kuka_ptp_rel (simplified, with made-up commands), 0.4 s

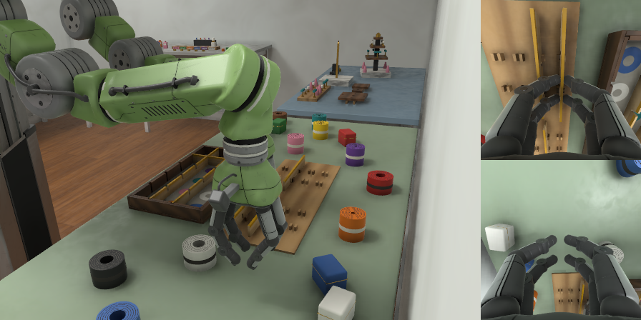R joints 29 -29 72 56 137 123 -42, 403 -378 83, 0 0 -100, -86 50 0, 10, tips 19 -13 146, 18 13 146, -18 13 146, -18 -14 146. L joints -40 8 37 49 38 -115 48, 444 -113 39, 0 0 -100, -86 51 0, 2, tips 18 10 147, 18 -8 147, -18 -8 147, -18 10 147. Torso joints 829. Base. Camera 349 -888 439, 9 92 -38, 99 -11 -3

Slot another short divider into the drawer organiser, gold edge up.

R: PTP_REL {A1 -0.53, A2 -0.66, A3 1.22, A4 -1.24, A5 0.61, A6 -1.05, A7 1.15}
R: GRIP(10.4)
L: PTP_REL {A1 0.46, A2 -5.81, A3 3.29, A4 9.04, A5 5.86, A6 -9.99, A7 -6.75}
L: GRIP(0.0)
L: SET_thumb({thumb_x 0.0, thumb_y -31.4, thumb_z -21.1})
L: SET_index({index_x 0.0, index_y 39.9, index_z -33.9})
L: SET_middle({middle_x 0.0, middle_y 40.0, middle_z -34.2})
L: SET_ring({ring_x 0.0, ring_y -37.2, ring_z -32.4})
SET_torso({t1 0.9})
